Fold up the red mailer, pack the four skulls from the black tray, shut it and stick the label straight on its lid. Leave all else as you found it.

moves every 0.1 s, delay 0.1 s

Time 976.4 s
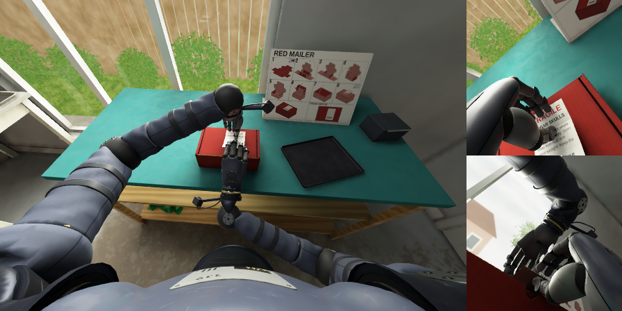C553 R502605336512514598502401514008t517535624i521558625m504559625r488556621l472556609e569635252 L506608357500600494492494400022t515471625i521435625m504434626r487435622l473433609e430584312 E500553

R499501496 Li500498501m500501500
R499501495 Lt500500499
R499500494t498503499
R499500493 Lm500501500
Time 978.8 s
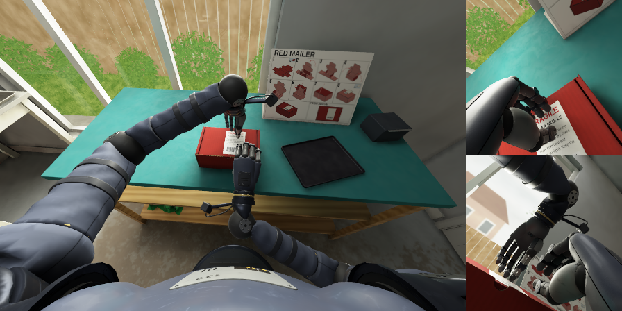C553 R512603331509533594503406533012t515533624i521560626m504560626r488561621l472563609e576635244 L508607356499599483492483402021t515470624i521433627m504436626r487435622l473433609e434581313 E500553

R522504511489498501500 L508501503491499501500e513488505
R513508511493499501500 L506504502494500500500i500500499e508492503
R505511507 L503507500497500500500i501500499e500495501
R501512503 L500508499e498499500
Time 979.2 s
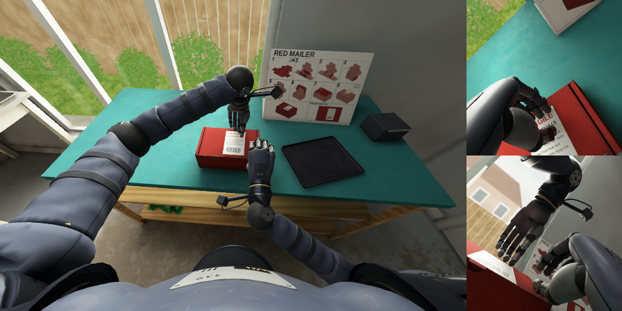C553 R520606334506547588503412547012t515533624i521560626m504560626r488561621l472563609e583633243 L511607357498596472493472404019t515470624i520436625m504436625r487435622l473433609e438575316 E500553

R500512501 Li501498500e498500500
R500511502 L500506499i500498501
Rt500492503
Rt500488503
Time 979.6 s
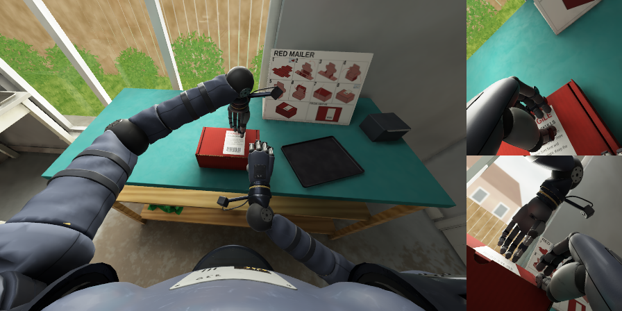C553 R520608335506547588503412547002t515542622i521560626m504560626r488561621l472563609e584633243 L511608357498596472493472404019t515470624i521437625m504436625r487435622l473433609e438573317 E500553

Rt500486504
Rt500485503
Rt500483504 L499506492i500497502
Rt500482503 L499506482e492503498
Rt500481503 L498505477i501496502e489498499
Rt501480503 L497506476e489498499
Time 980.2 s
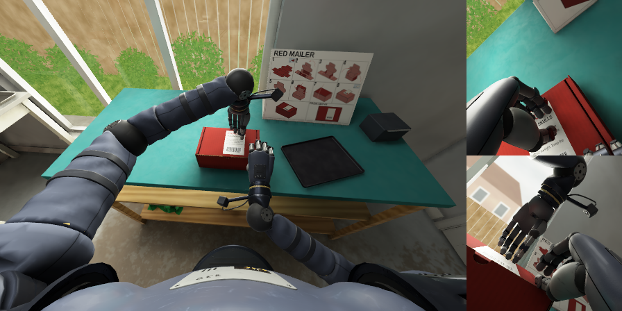C553 R520608335506547588503412547005t515540623i521560626m504560626r488561621l472563609e584633243 L511608354498596473493473404019t515470624i521437625m504436625r487435622l473433609e436574316 E500553

Rt501479503 L498506475i501496501e491502498
Rt501478503 L498506475
R500509503t501478503 L498505475
Rt500477503 L497505475i500497500
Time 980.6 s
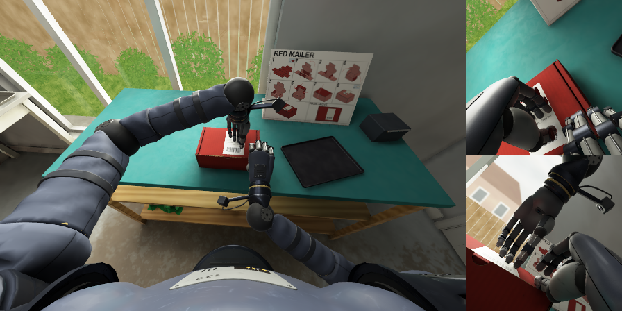C553 R520608335506547588503412547006t515538623i521560626m504560626r488561621l472563609e584633243 L510608343498596473494473404020t515470624i522435626m504436625r487435622l473433609e432574316 E500553

Rt500476503 L495505480i499498500e490501498
L491505485e486493499
Rt500475502 L485504492i499499500e483492498
Rt500474502 L479504498
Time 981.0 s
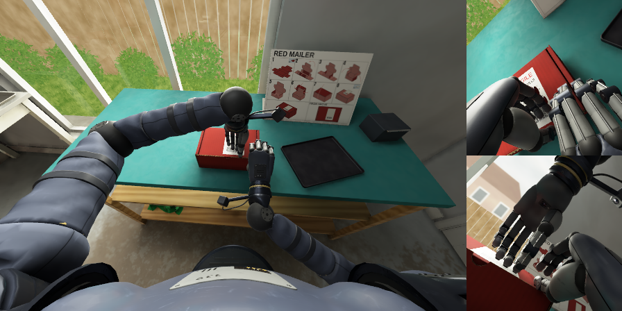C553 R520608335506547588503412547007t515537624i521560626m504560626r488561621l472563609e584633243 L508608334498596473493473404020t515470624i521435626m504436625r487435622l473433609e429573315 E500553

Rt500474502 L480503505
Rt500473502 L484503510i500498501
Rt500473502 L491503516
Rt500473502 L497502522
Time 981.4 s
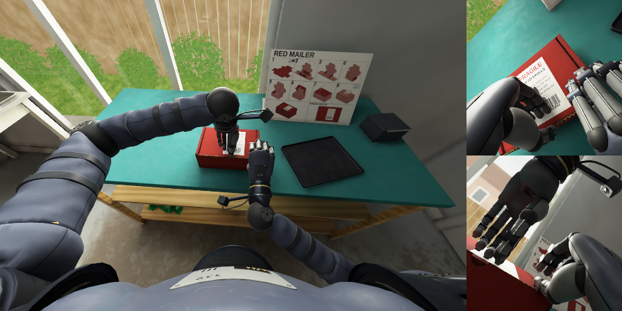C553 R520607335506547588504412547009t515536623i521560626m504560626r488561621l472563609e584633243 L501608335498596472493472404019t515470624i521437625m504436625r487435622l473433609e422572313 E500553

Rt500472503 L500502526i500495501
L501503527i500494501
Rt500473502 L502503527i500493502
L502503527i501492502m501498501
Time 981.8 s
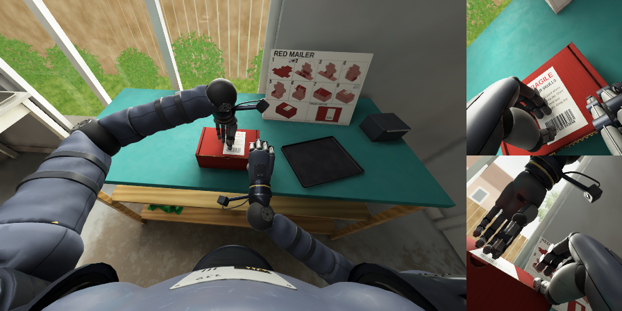C553 R520607335506547588504412547010t515534624i521560626m504560626r488561621l472563609e584633243 L500609344498596471493471404017t515470624i521439624m504437624r487435622l473433609e423571314 E500553

L501503527i501491502
Rt500474502 L501503527m501497501
Rt500474502 L501500520i501490502
Rt500475502 L500495511i500490503m500497501
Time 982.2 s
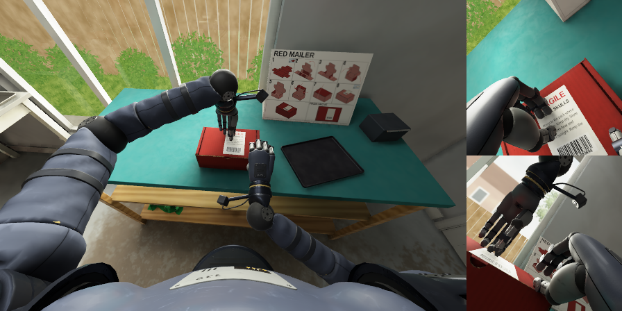C553 R520607335506547588504412547010t515535624i521560626m504560626r488561621l472563609e584633243 L501608355498596471493471404017t515470624i521439624m505437625r487435622l473433609e427570316 E500553

L500494505i500491502m499499500
Li500498501m499501500
Rt500475502 Li500505499
Rt500476502 Li500507498
